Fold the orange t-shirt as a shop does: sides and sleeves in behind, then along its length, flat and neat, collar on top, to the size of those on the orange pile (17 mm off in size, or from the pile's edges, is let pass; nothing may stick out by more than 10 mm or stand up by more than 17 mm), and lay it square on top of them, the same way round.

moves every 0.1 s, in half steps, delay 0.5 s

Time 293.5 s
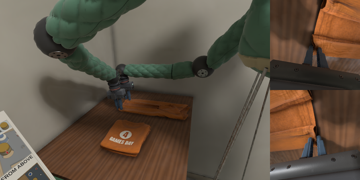C522 R487628507515599495407516534013e593558456 L474628474515599495593484466013e448509369

R498504501500500500500 L496502501
hold
R502502499
hold
R502502499501500502490
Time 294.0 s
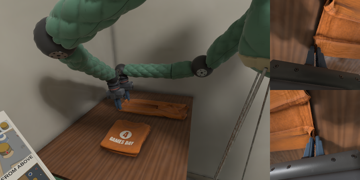C522 R486628507515599494407516534006e592557456 L474628474515599495592484465006e448509369

hold
hold
L502500499
hold
L502502499498500501490
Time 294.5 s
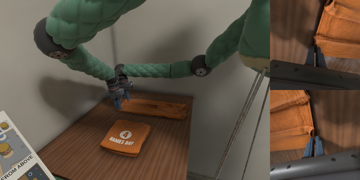C522 R485628507515599494407516534006e591557457 L473628475515599495592484465006e448509369

hold
hold
hold
hold
hold
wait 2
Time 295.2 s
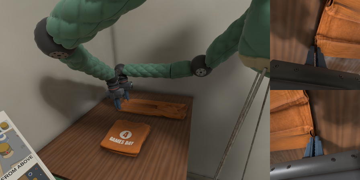C522 R485628507515599495407516534003e592557457 L473628475515599494593484465003e448509369

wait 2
R505492497 L505494497501500502500
R509484496 L508484494
R512478497499502503500 L510478493501500502500
R514474495 L510474493
R514472495 L513472494501500502500
R512472497501500502500 L514470495
R517472496501500504500 L517472496501500504500
R518476495503500508500 L520476494503500508500
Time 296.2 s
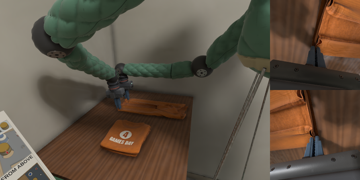C522 R486626507514599495407515535003e593558457 L473626474514599495593485465003e447508368

R520478494503500508500 L522476493502500511500e501488512
R523476494503500508500 L522476493501500509500e502486513
R523472494504500509500 L523474494503500508500
R523474491504500509500 L524474493504500509500
R524474493504500509500 L525472490504500509500
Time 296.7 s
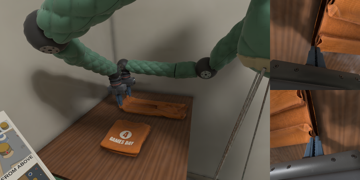C522 R489619506511599495407512535003e599560457 L477620473511599496593488465003e444505366

R526474492502500511500 L523472491502500511500
R526472492502500511500 L526472492502500511500
R526474492504500509500 L528474491502500511500
R526474492505500511500 L528474491503500512500
R528474491503500512500 L528474491505500511500
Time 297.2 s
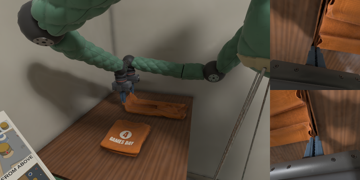C522 R495613504503600499407503536003e610565456 L482613471503600500594497465003e442499366

R529474490503500512500 L528472491505500511500e504486517
R528472488505500511500 L526472489503500512500
R529472490505500511500 L529472490503500512500
R529472490503500512500 L531472489503500512500
R528472491503500512500 L529472490503500512500
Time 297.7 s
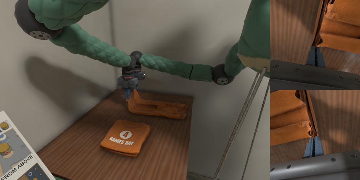C522 R501606502493600503407492536003e621569455 L489607469492600503593508465003e441495367

R529472490505500511500e529510490 L528472488503500512500
R531474489505500511500 L531474486505500511500
R531478486503500512500 L534478486505500511500
R534478486502500511500 L534480486502500511500
R537480487504500509500 L537482487502500511500e514494527
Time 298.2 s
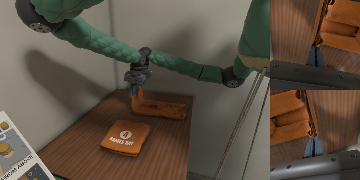C522 R509599499482598506408481535003e634573453 L496600466482598507592520465003e441490369

R537482487504500509500 L537482487504500509500
R537482487504500509500 L536480485505500511500
R534480486505500511500 L536482485503500512500
R535482483505500511500e536506482 L536482485502500511500
R536484485502500511500e538506481 L536482485504500509500
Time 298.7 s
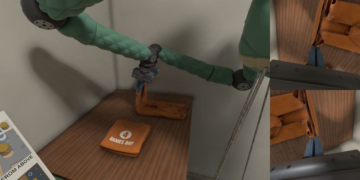C522 R516594497473596510411471534003e646576449 L504594464473596510590529466003e442489373

R534486486502500511500e536504485 L533486485504498509500
R536494485504500509500e539502483 L536496485504500509500
R538502484505500507500 L538504484503500508500
R538506484503500508500 L538506484503500508500
R536506485503500508500 L536506485503500508500
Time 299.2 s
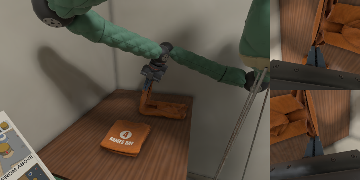C522 R527589493463592514414460533003e659578445 L515589460463592514586540467003e446487379

R536506485503500508500 L536504485503500508500
R535504483503500508500 L535504483503500508500e526512528
R535506483503500508500 L535506483503500508500
R534506486505500507500e536498475 L536508485503500508500
R531512486505500507500 L531512486502500506500
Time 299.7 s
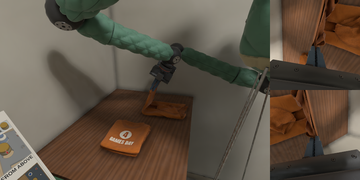C522 R537589490456588516418453532003e673578439 L524590456456588517582547469003e451490386

R527516486502500506500 L527516486502500506500
R527518486502500506500 L527518486502500506500
R527518486503500505500 L528518488505500507500
R528518488503500505500 L525518487505500507500
R525518487502500506500 L525518487502500506500
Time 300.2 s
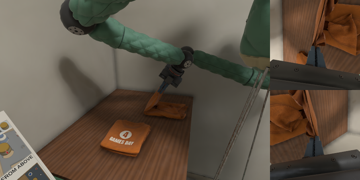C522 R547592486450585519421447530003e687578432 L535592453450584519579554470003e458495392

R525516487503500508500e526498475 L527518486502500506500
R524516489503500508500 L525516487502500506500
R523518487503500505500 L522518490503500505500e526516516
R521518488502500503500 L519518489502500503500
R518518490501500504500 L519520489501500504500
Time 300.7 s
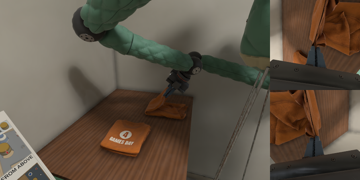C522 R554597483446581520424442529003e698576425 L542598450445581521576559472003e465501397

R516520491502500506500 L518520490501500504500
R517518493 L514518493502500503500
R516518491502500503500 L514518493502500503500
R516518491502500503500 L516518491502500503500
R514516493502500503500 L516516491502500503500
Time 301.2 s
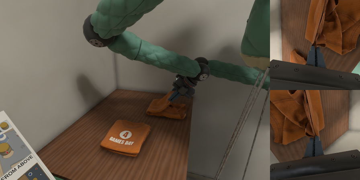C522 R560603481442578522427438528003e707574418 L548603448441578522573563473003e471506401

R513514491502500503500e507498485 L512516492502500503500
R512512492502500503500 L512514492501500504500
R505506494
R502502496 L503500498
hold
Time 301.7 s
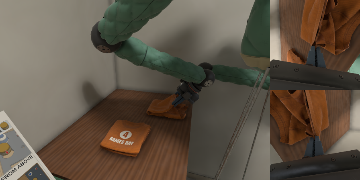C522 R565609479439576523429435527003e713572414 L553609446439575523571566474003e477512402

hold
hold
hold
R499496496 L499496496
R497496495 L497498495
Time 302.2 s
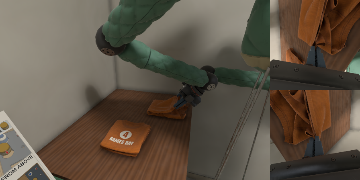C522 R567611478437574524430433526003e715571411 L555612446437574523569567474003e481515403

L497498495
hold
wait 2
R502502496 L501502497
R504508495499500503500 L503508498501500502500e509502506
R504512495 L505510497e513504508
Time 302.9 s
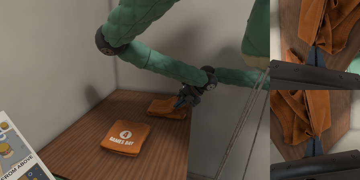C522 R566611478437574524430433526003e715572410 L554612445437574524569567474003e480515403

R504514495502500503500 L505512497502500503500
R504514495 L504514495
R504514495502502503500 L504514495501500502500
R504516495 L504514495501500502500
R504518495501500502500 L505516497
R504518495 L505516497501500502500
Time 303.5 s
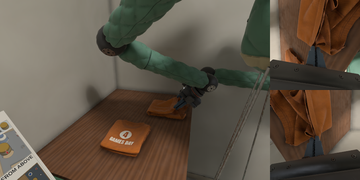C522 R567613478437574523431432526003e716571410 L555614445437574524569568474003e482516404

R502516496 L503516498
R501514497 L502516499
R501514497e493504500 L501514497
R501512497e493504500 L502512496
R501510497e494502502 L502510496
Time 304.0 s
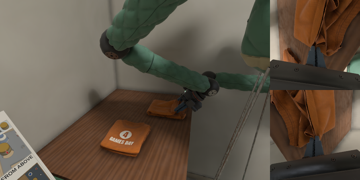C522 R568618477435572525433431526003e717571407 L556618445435572524568569475003e484519404

R501504497 L501506497
hold
hold
hold
hold
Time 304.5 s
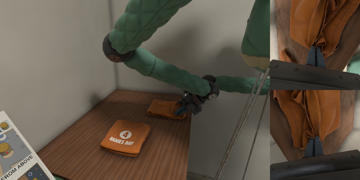C522 R569623477435572525433431526003e716572406 L557623445435572525567570475003e486522403

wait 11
R501500497
L499502498
R501502497 L501504497
R501502497
L501500497
hold
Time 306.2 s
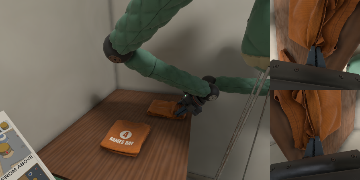C522 R569624477435572525433431526003e716572406 L557624445435572525567570475003e487523403

hold
R499500498
L499498498
hold
hold
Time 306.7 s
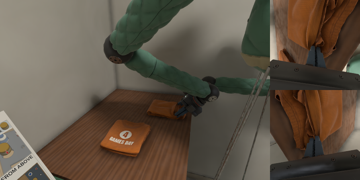C522 R569625477435572525433431526003e716571406 L557625445435572525567570475003e487523403

L498500497
R502498496 L502500496
R505498494 L508498494
R508500494 L510500493
R510502493 L508502494
R510502493 L508502494
R508502494500500500500 L510502493
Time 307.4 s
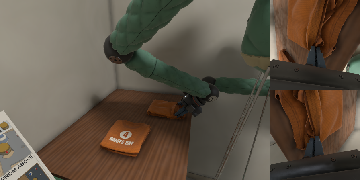C522 R569625477435572525433431526003e716572406 L557625445435572525567570475003e487523403

R508504494 L510504493
R510504493 L510504493
R512506492 L512504492
R510508493 L513506494
R511508495 L513506494
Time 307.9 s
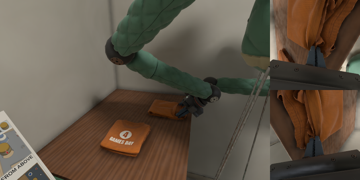C522 R570626476435572525433430526003e718570405 L558626444435571525567570475003e489525403

R513508494 L512506492
R512510492 L512508492
R512510492 L512508492
R513510491 L513508491
R513512491 L513508491
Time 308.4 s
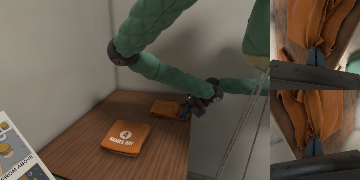C522 R573626475434571525434430525003e720569405 L561626443434571525567570475003e491526403

R513512491 L513508491
R515514490 L513508491
R516514491 L513508491
R514514493 L513510491
R514514493 L513510491
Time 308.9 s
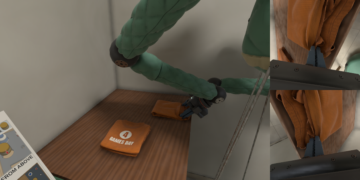C522 R575626474434571525434429525003e723567404 L564626442434571525566571475003e493527404

R516514491 L515508490
R515516490 L513510491
R515516490 L513510491
R512516492 L510510490
R508516494
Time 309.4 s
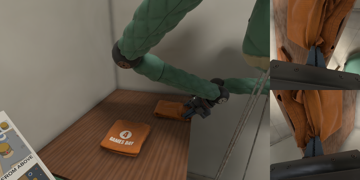C522 R578626473433570525434429525003e726566404 L567626441434571525566571476003e495529404

R505514494 L504508495
R507514493 L504506495
hold
hold
R504512495
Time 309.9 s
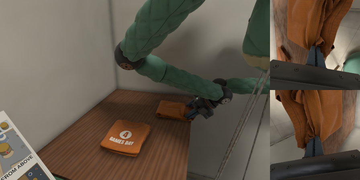C522 R581626472433570525435429525003e728564403 L570626440434571525566571476003e497530404

L501506494
hold
hold
hold
hold
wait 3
